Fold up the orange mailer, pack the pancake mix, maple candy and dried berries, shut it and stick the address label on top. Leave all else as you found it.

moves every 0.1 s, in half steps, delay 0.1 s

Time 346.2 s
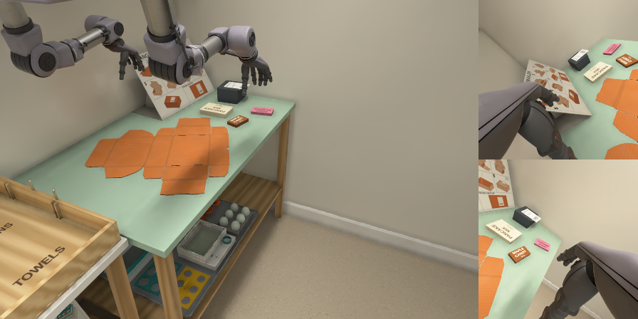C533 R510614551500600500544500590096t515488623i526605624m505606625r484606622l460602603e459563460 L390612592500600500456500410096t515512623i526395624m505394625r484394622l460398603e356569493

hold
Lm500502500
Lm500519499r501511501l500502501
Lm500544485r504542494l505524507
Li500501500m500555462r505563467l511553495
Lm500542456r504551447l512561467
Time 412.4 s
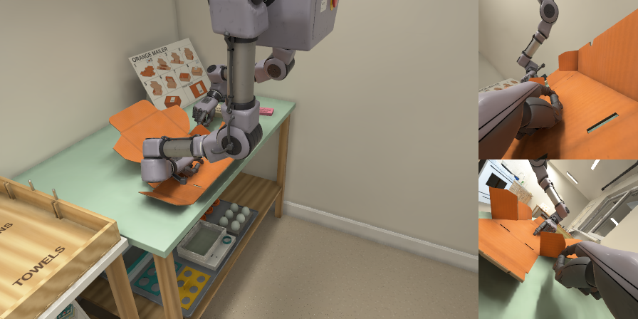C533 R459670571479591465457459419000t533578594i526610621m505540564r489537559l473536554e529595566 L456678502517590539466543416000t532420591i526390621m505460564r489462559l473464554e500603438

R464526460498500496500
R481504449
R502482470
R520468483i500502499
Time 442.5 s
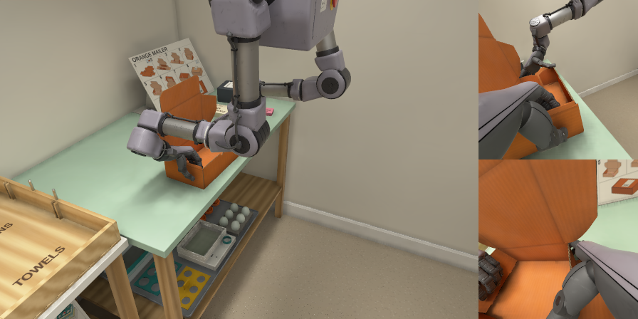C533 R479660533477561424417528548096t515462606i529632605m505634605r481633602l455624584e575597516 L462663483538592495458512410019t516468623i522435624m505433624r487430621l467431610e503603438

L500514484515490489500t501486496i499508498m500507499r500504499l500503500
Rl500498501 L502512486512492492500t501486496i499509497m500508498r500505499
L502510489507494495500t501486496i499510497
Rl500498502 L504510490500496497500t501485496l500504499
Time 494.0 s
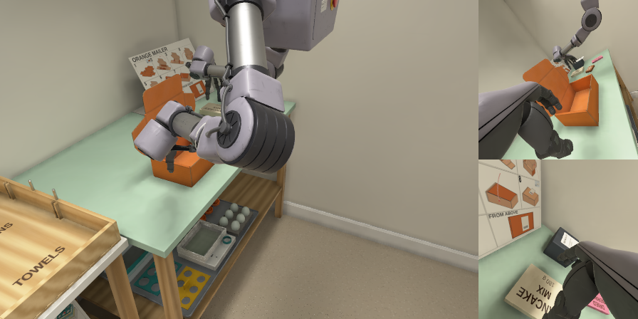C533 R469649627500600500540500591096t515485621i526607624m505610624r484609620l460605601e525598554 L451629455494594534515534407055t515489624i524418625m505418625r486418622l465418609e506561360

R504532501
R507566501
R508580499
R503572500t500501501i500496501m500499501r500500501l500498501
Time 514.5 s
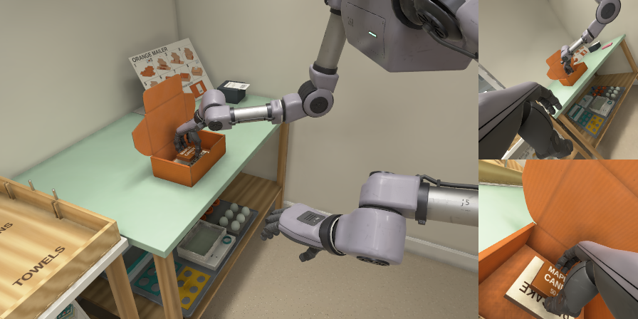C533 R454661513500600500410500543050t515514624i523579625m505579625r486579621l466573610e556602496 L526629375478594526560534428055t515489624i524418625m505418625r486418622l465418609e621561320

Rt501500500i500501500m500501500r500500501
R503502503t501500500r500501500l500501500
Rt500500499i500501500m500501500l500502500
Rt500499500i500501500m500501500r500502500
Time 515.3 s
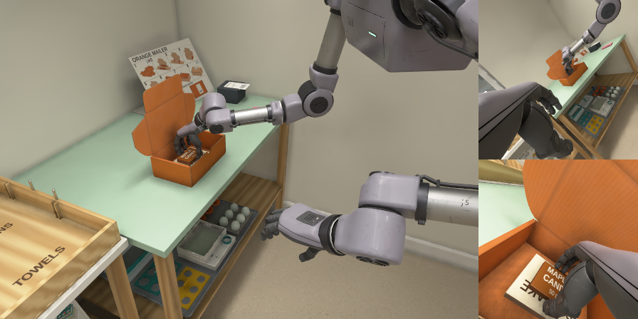C533 R454662514500600500410500543064t515507624i524586626m505586626r486586622l465581610e557602496 L526629375478594526560534428055t515489624i524418625m505418625r486418622l465418609e621561320

Rt500499500r500502500
hold
Rl500501500
hold
Rl500502500
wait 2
R500480500
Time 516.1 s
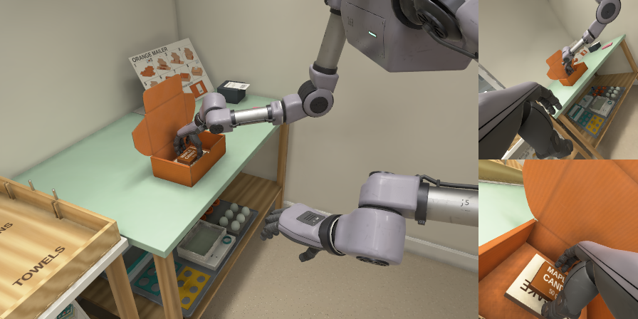C533 R454662514500600500410500543067t515506624i524588626m505587626r486588622l463588609e557602496 L526629375478594526560534428055t515489624i524418625m505418625r486418622l465418609e621561320

R503458503
R514428515
R530414532501502499500
R558434562501506499500
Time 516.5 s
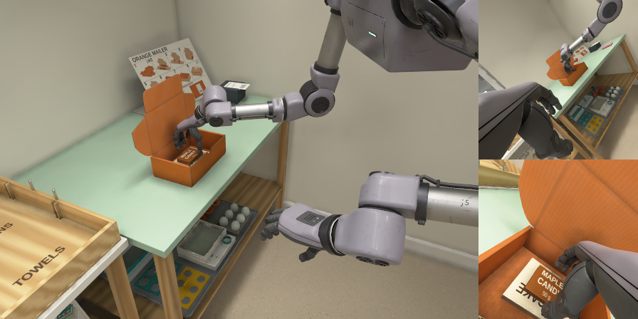C533 R456651515499600500410499544067t515506624i524588626m505587626r486588622l463588610e560602500 L526629375478594526560534428055t515489624i524418625m505418625r486418622l465418609e621561320

R582468586499510499500t500498500i500502500m500502500r500502500l500502499
R593490601499514499500t500495500i501505500m500506500r500505500l499505498
R589494605500518500500t500495500
R579498610500528500500
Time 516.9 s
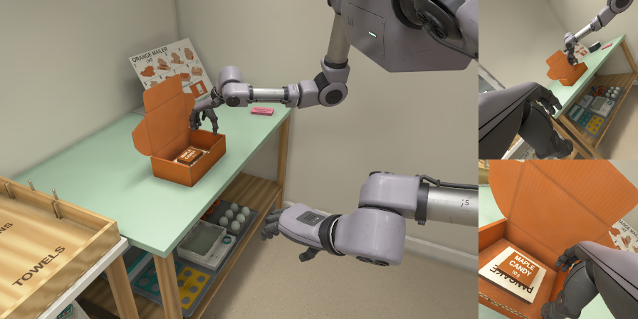C533 R472644533500600500414500551073t515503624i525591626m505591626r485591622l463588609e578597522 L526629375478594526560534428055t515489624i524418625m505418625r486418622l465418609e621561320

R572504615500540500500
R565506616500546500500r500501500
R564508621501550499500
R561506621501550499500
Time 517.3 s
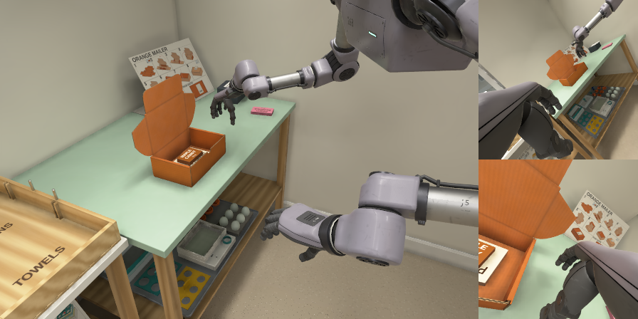C533 R487645557499600500432500573077t515501624i525592626m505593625r485593622l463589609e587583544 L526629375478594526560534428055t515489624i524418625m505418625r486418622l465418609e621561320

R561506618500550500500
R563508619500550500500
R564508621500550500500
R563506619501550499500
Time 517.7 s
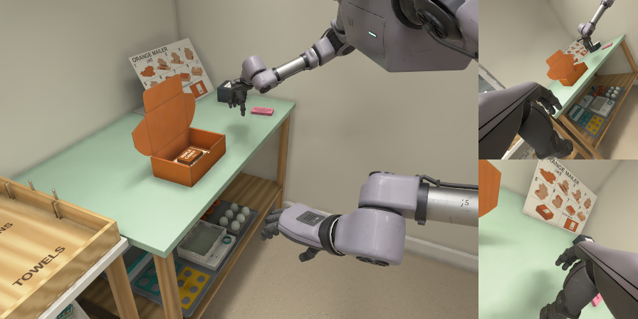C533 R500646583500600500462500593077t515501624i525593626m505593625r485593622l463589609e587567560 L526629375478594526560534428055t515489624i524418625m505418625r486418622l465418609e621561320

R564506621501550499500
R562508617501550499500
R561506615500550500500
R556506609500546500500
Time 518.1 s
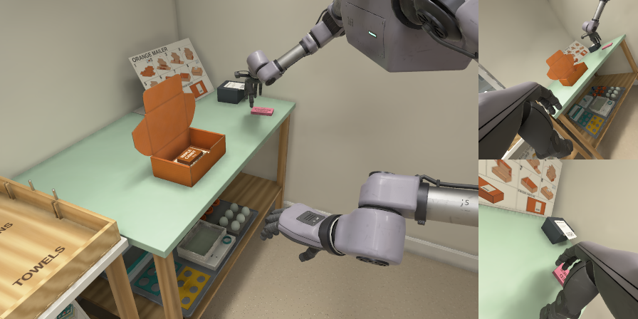C533 R514648608500600500498500600078t515501624i525593626m505593625r485593622l463589609e583557567 L526629375478594526560534428055t515489624i524418625m505418625r486418622l465418609e621561320

R548504591501538499500
R533504559501526499500
R519504536501516499500
R510502519
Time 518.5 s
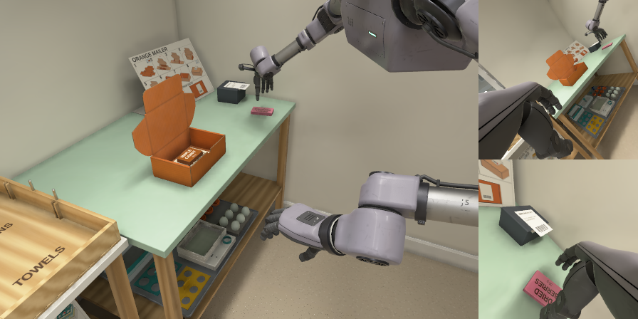C533 R522649625500600499522501597078t515501624i525593626m505593625r485593622l463589609e580558567 L526629375478594526560534428055t515489624i524418625m505418625r486418622l465418609e621561320

R506502508
hold
R500500500500502500500
hold
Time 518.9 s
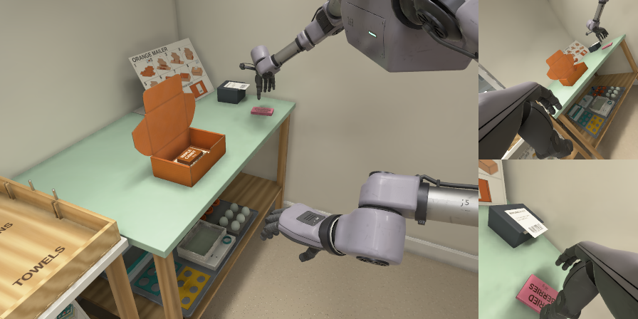C533 R523649626500600500524500597078t515501624i525593626m505593625r485593622l463589609e580559567 L526629375478594526560534428055t515489624i524418625m505418625r486418622l465418609e621561320

hold
R504532501
R508564499
R507580495500502500500
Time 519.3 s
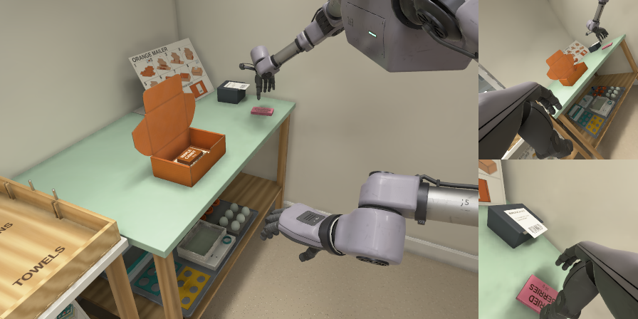C533 R524653627500600500525500597078t515501624i525593626m505593625r485593622l463589609e578566562 L526629375478594526560534428055t515489624i524418625m505418625r486418622l465418609e621561320

R503576497t500502500i500499500m500498500r500499500l500499500
R499562499t500505500i500496500m500495500r500495500l501496501
R499544499t500508500i499492500m500492500r501492500l501493500
R500524500t500510500i499490500m500490500r501490500l501493499
